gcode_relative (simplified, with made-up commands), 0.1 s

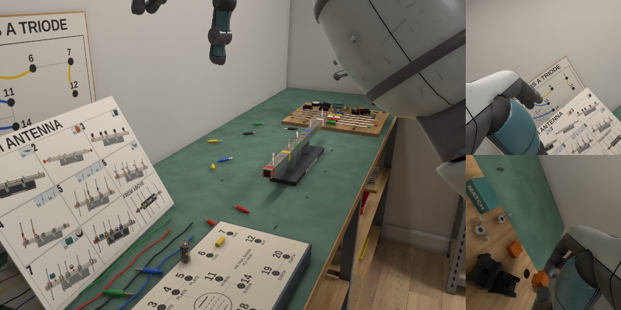R 525 -744 62, -55 -4 -84, 12 -99 -3, 8, tips 24 37 133, 26 76 135, 8 54 80. L 625 548 452, 42 -7 -91, -89 16 -42, 119, tips 21 14 152, 30 -130 154, 6 -130 154. Base. Camera 286 1056 498, 42 -83 -37, -89 -45 0

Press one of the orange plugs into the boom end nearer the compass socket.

T1 G91 G1 X3.2 Y12.1 Z7.0 A2.5 B-2.5 C2.3 S0.0
T1 M100 (thumb) 0.0 1.0 -1.2
T1 M100 (index) 0.0 -1.1 -1.1
T1 M100 (middle) 0.0 1.3 -0.3
